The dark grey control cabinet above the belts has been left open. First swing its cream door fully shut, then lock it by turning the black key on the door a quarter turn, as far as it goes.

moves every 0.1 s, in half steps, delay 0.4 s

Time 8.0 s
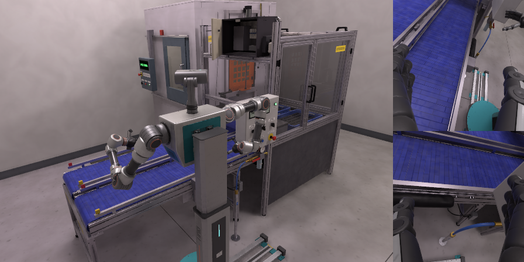C522 R559734728464547580579469554126t500425645i523574647m500574647r477574647e609632705 L391696686569539561571480433126t500576645i523426647m500426647r477426647e379710582

hold
R500494500 L500494500
R500480500e500480500 L500480500e500482500
R500464500e500464500 L500464500e500464500
R500456500e500456500 L500454500e500456500
R500456498e498456502 L500454500e498458500
R500462500e500462500 L500462500e500460500
R500476500e504476496 L500478500e504470498
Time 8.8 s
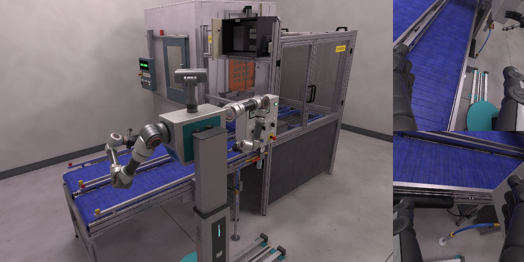C522 R559729728464547580579469554126t500425645i523574647m500574647r477574647e609628706 L391692687569539561571480433126t500576645i523426647m500426647r477426647e378706582

hold
hold
hold
L500498500
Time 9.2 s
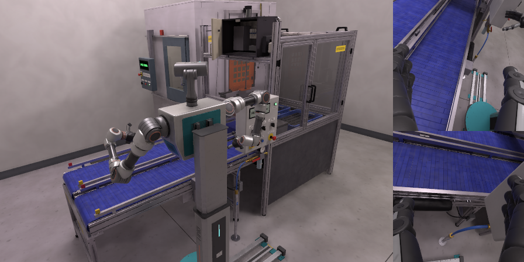C522 R559721728464547580579469554126t500425645i523574647m500574647r477574647e609620705 L391684686569539561571480433126t500576645i523426647m500426647r477426647e378698582

hold
E505500
E524501
E552501
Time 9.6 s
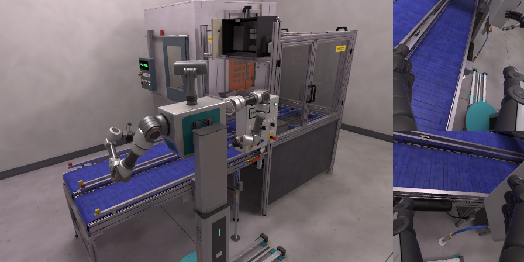C522 R559721728464547580579469554126t500425645i523574647m500574647r477574647e609620705 L391684687569539561571480433126t500576645i523426647m500426647r477426647e379698582

E585502
E614503
E636503
E649504
E653504
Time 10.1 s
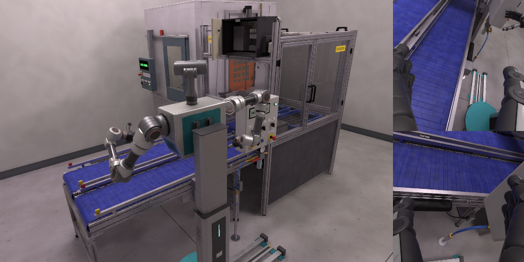C522 R560721728464547580579469554126t500425645i523574647m500574647r477574647e609620705 L391684686569539561571480433126t500576645i523426647m500426647r477426647e379698581

E646504
E629503
E603502
E570502
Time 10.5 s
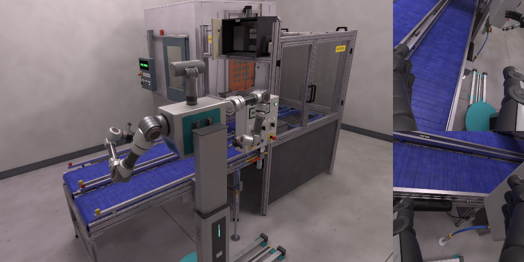C522 R559721728464547580579469554126t500425645i523574647m500574647r477574647e609620705 L391684686569539561571480433126t500576645i523426647m500426647r477426647e379698581

hold
hold
hold
hold
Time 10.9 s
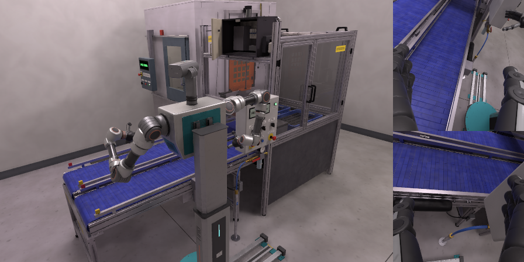C522 R559721728464547580579469554126t500425645i523574647m500574647r477574647e609620705 L391684686569539561571480433126t500576645i523426647m500426647r477426647e379698581

hold
hold
hold
L486478482504496499500t500495500i500505500m500505500r500505500
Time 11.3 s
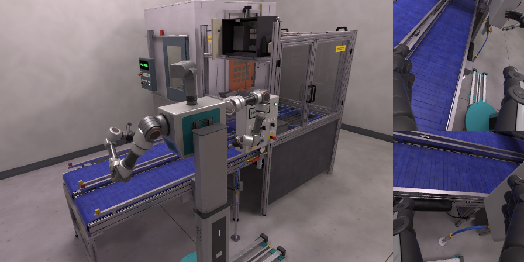C522 R559721728464547580579469554126t500425645i523574647m500574647r477574647e609620705 L391684686569539561571480433126t500576645i523426647m500426647r477426647e379698581

R501500497 L471456461508492499500t500489500i500511500m500511500r500511500
L461440445510490499500t500488500i500512500m500512500r500512500
R501498491 L455430439512490498500t500490500i500511500m500511500r500511500
R501500489 L452428436512488498500t500493500i500511500m500511500r500511500
R501500489 L453428438512488498500t500494500i500511500m500511500r500511500e491492459
R503500489 L455428439514488498500t500494500i500511500m500511500r500511500
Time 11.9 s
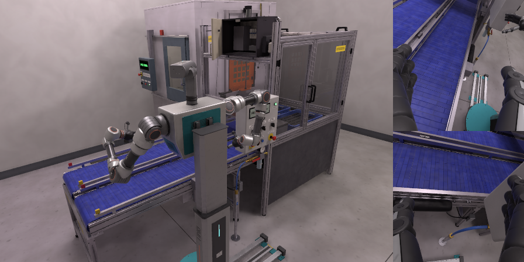C522 R560721728463547580579469554126t500425645i523574647m500574647r477574647e609620705 L387677681566537566574482435117t500568645i523434647m500434647r477434647e376697575

R503500489 L455428439514490498500t500493500i500511500m500511500r500511500
R501500485 L453428438512490498500t500492499i500511500m500511500r500511500
R503500482 L453428438514488498500t500491499i500511500m500511500r500511500
R503500482 L453428438514488498500t500491500i500512500m500512500r500512500
